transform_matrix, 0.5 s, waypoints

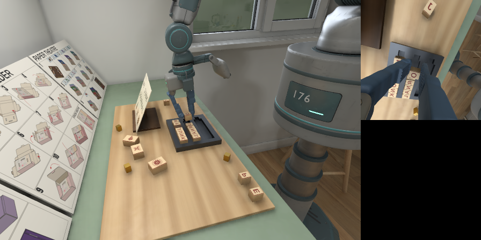R 436 -245 63, -12 4 -99, -94 31 12, 23. Base. Camera 768 242 381, -44 -74 -51, -84 53 -4
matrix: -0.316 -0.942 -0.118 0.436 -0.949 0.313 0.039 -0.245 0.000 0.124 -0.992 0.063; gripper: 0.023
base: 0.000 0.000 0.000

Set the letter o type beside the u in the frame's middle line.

matrix: -0.317 -0.941 -0.118 0.436 -0.949 0.314 0.040 -0.245 0.000 0.124 -0.992 0.045; gripper: 0.014
